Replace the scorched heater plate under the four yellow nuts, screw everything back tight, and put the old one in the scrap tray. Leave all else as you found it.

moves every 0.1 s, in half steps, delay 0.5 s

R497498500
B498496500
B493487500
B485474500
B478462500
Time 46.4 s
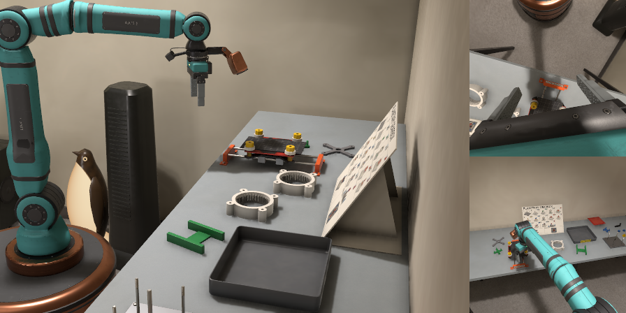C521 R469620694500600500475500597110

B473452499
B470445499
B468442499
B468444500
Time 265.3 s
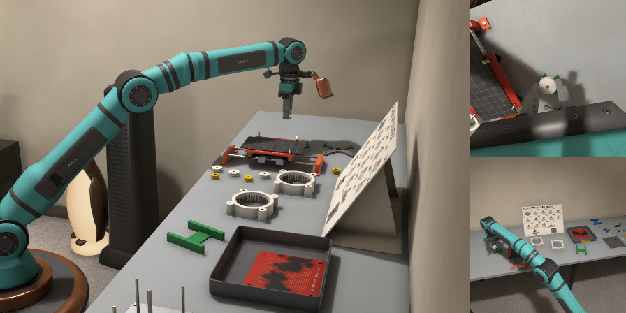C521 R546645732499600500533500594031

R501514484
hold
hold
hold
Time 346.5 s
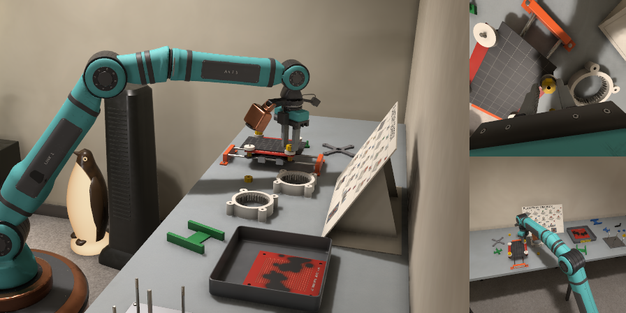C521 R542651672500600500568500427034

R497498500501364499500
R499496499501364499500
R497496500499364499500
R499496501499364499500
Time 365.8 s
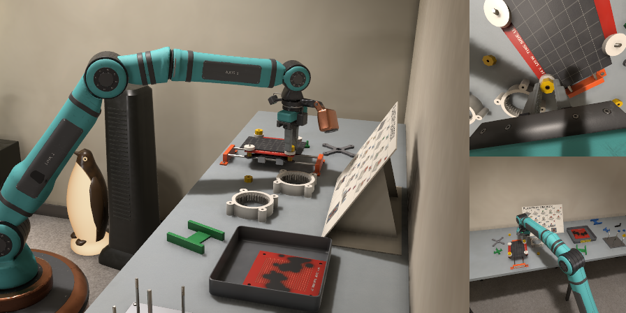C521 R543652671501600500565499576024

R496498504501638501500
R496498504503638500500
R496498504503618500500
R496498504503584500500
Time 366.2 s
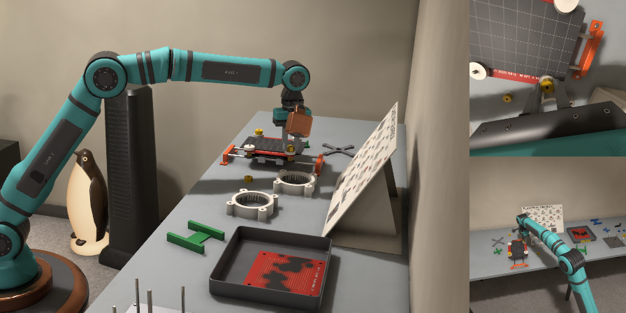C521 R543652671501600500600499505024

R497498503503546500500
R497498503503520500510
hold
hold
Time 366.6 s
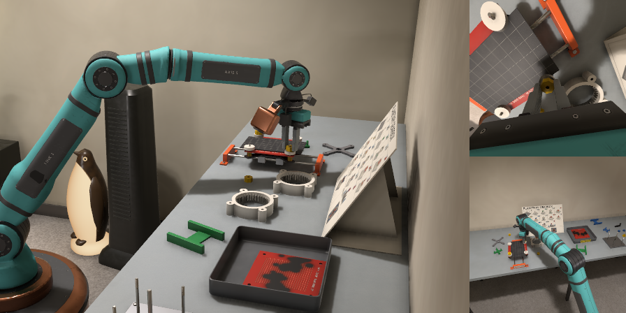C521 R543652671501600499572499431024

hold
R499496501
R499496501500472500500
R499496501500428500500
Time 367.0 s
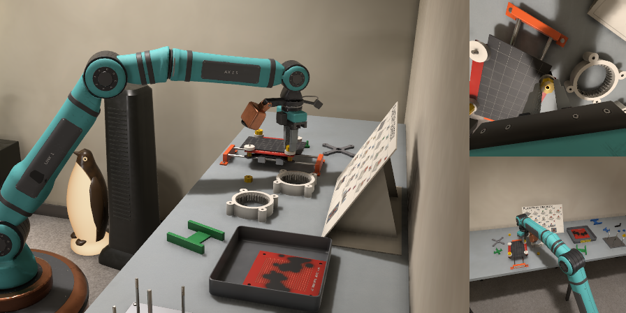C521 R543652671500600499541499409024

R497498500500386500500
R497498500500368500500
R497498500499362499500
R499496501499362499500
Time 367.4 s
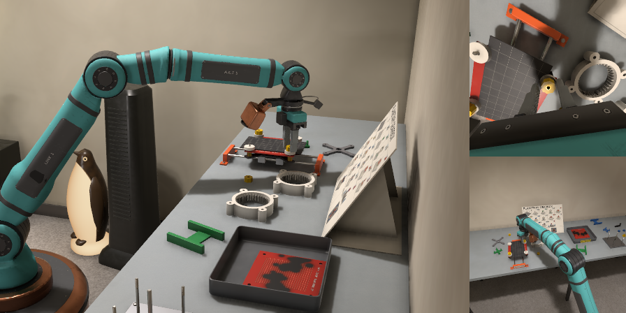C521 R543652672500600500540500408034

R497496500499362499500
R497496500500362500500
R497498500500362500500
R497498500500362500500
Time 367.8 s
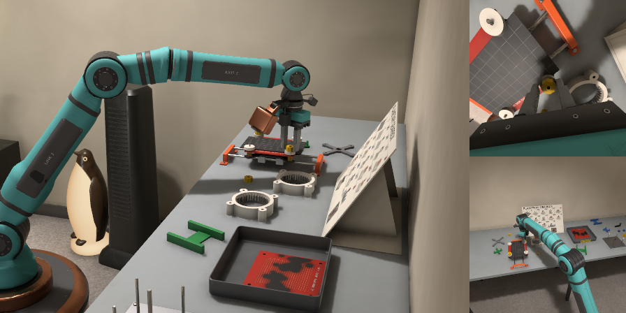C521 R543652672500600501581501441034

R497498500501362499500
R497496500501362499500
R497496500501362499500
R497496500500362500500
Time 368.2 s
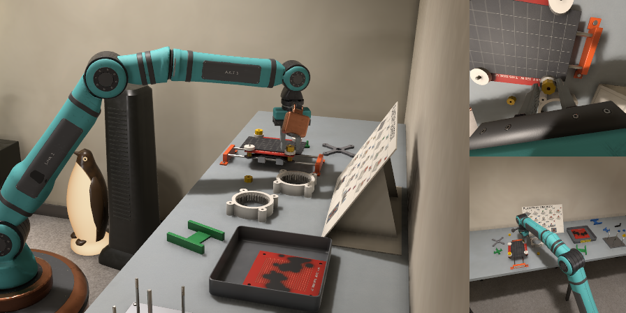C521 R543652672500600500598500518034

R497498500500362500500
R500498500500362500500
R500498500501362499500
R499496499501362499500
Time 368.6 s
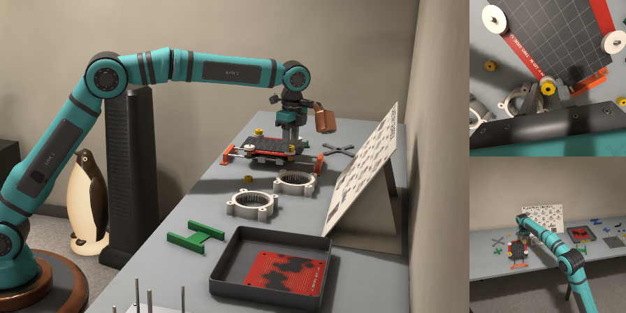C521 R543652672499600500554500584034

R497496500501362499500
R497496500500362500500
R499498501500362500500
R499498501500362500500
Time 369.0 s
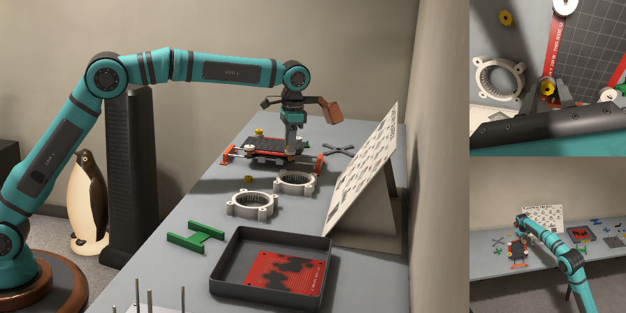C521 R542652672499600500475500597034

R499498499500362500500
R499496499500388500500
R499496499500430500500
R499498501500472500466
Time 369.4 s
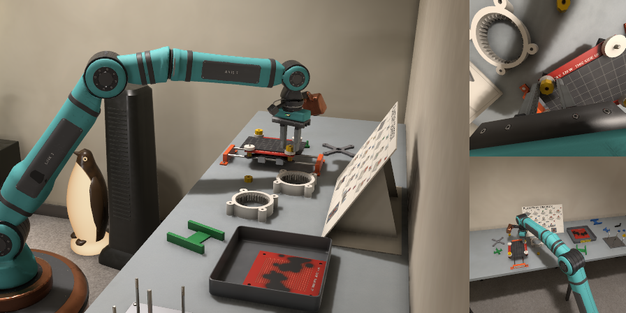C521 R542652672500600500412500548034

hold
hold
hold
hold
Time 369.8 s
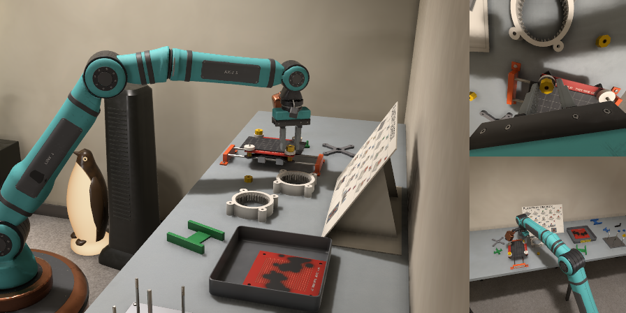C521 R543652672501600500404500471034

hold
R496498499500546503500
R496498499500592503500
R496498499501628501500
R494498500501638501500
R494498500501638501500
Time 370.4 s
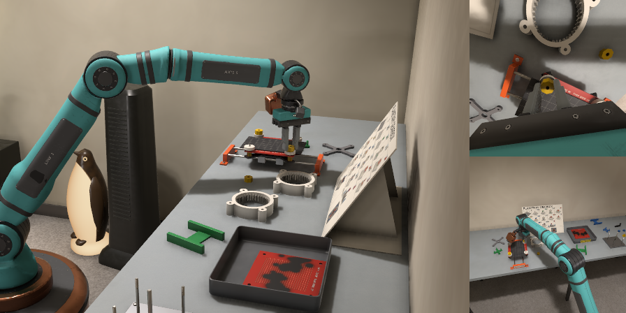C521 R543652672501600500409501459024

R494498500501640501500
R494498500501640501500
R494498500501640501500
R494498500501640501500
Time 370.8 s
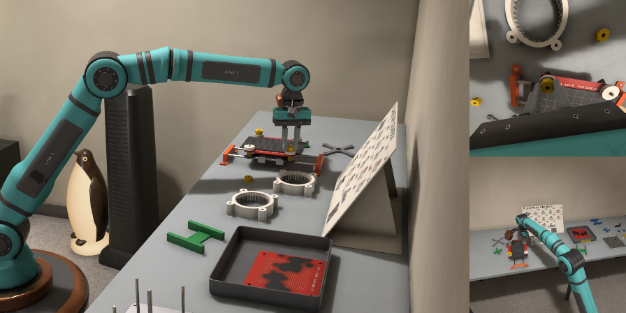C521 R543652672501600500400501498024

R493498502501640501500
R493498502501640501500
R493498502501638501500
R493498502500638500500
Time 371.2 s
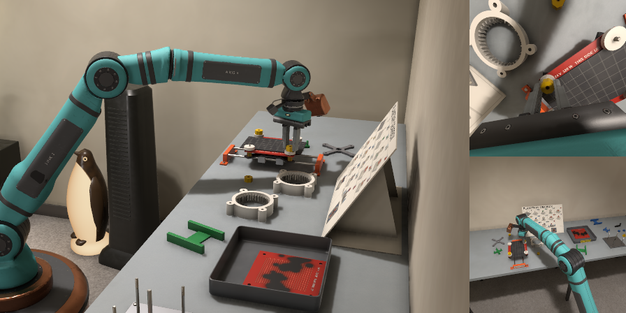C521 R543652672500600500430500571024

R493498502500634500500
R493498502500606500500
R493498502500574500500
R494498503501548501500
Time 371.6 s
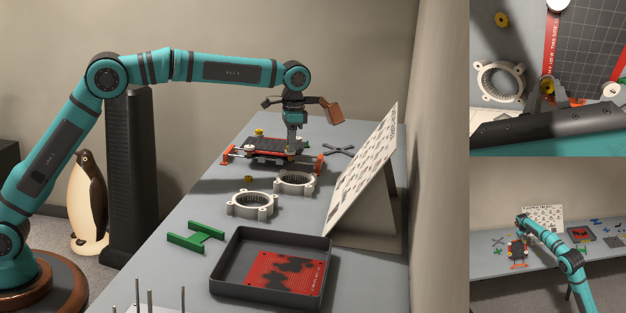C521 R543652672500600500504500600024

R494498503501540501500
R494498503500538500500
R494498503500538500500
R493498505500530500500
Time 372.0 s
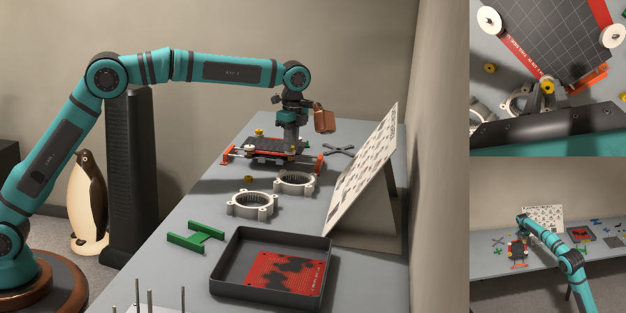C521 R543652671500600500572500570024

R493498505501524501500
R494498503501518501500
R494498503501516501500
R494498503501516501500
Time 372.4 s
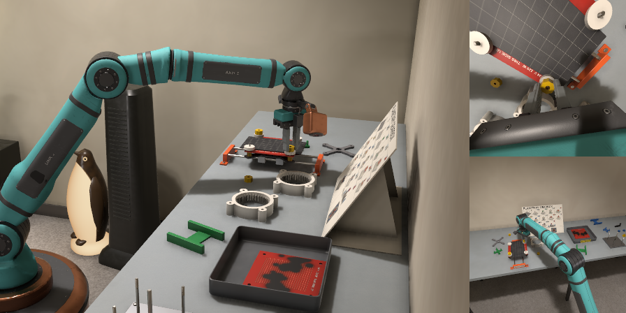C521 R543652671500600500587500550024

R494498503501516501500
R497498500500498500500
hold
hold
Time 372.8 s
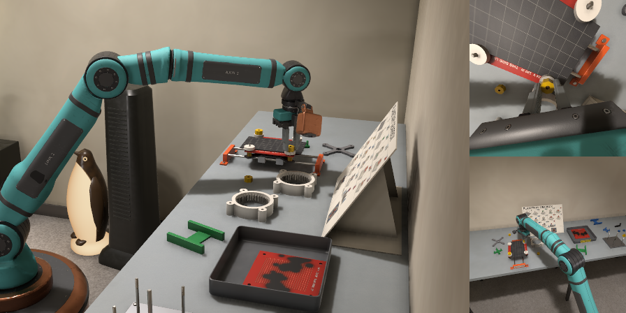C521 R543652671500600500593500537024

hold
R499498501500498500500
R499498501500498500516
hold
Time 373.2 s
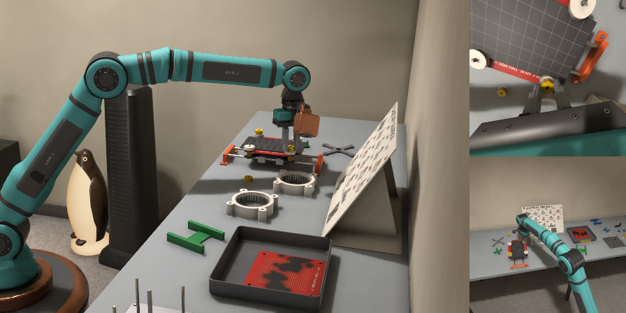C521 R543652671500600500595500532024

hold
R497496500
R497494500500498500500
R493482499500486500500
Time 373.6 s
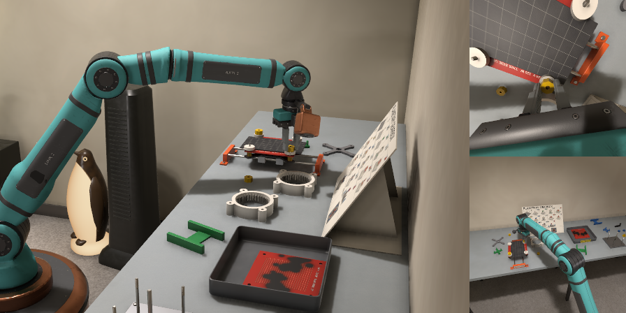C521 R543652671500600500594500534025

R486466495500470500500
R461458481500446500500
R432460462500424500500
R402474447500410500500
R386484438501404499500
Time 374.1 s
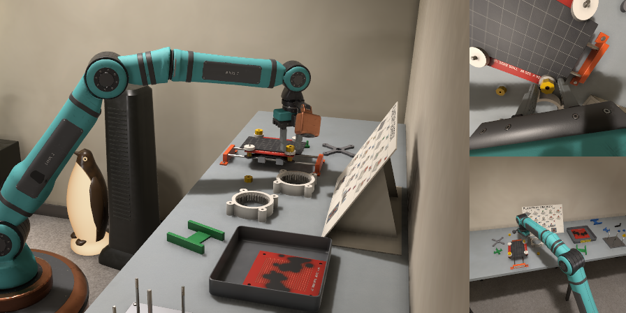C521 R543652671500600500594500535040

R379496434500402500500
R382504434500402500500
R402528447500404500500
R430554461500410500500
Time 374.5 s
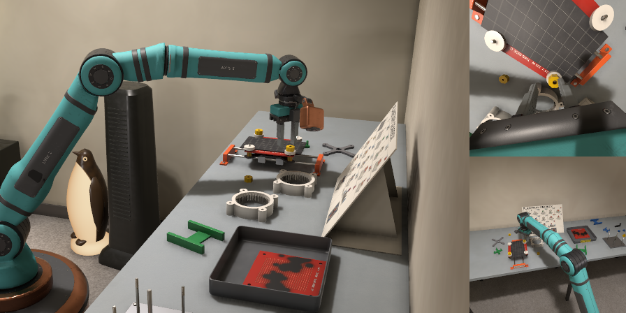C521 R538647669500600500581500558040

R462580479500430500500
R483590492500452500500
R493578499500476500500
R497558500
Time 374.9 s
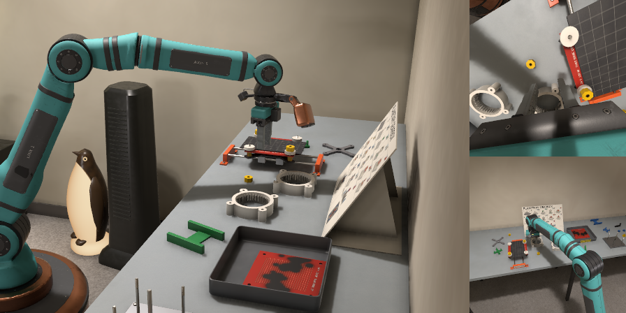C521 R519646658500600500536500593040

R497532500
hold
R499500501500500500500
hold
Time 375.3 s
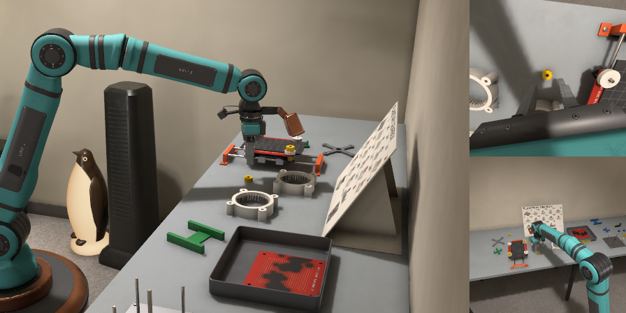C521 R510657653500600500492500600040

hold
hold
hold
R497504500
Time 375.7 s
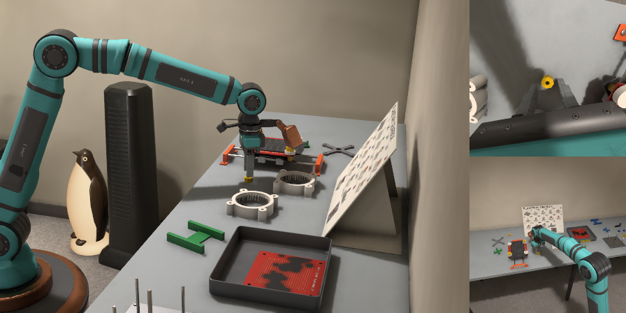C521 R510665653500600500488500599040

R499510499500498500500
R499520499
R500526500499496499500
R499524501
R499516501
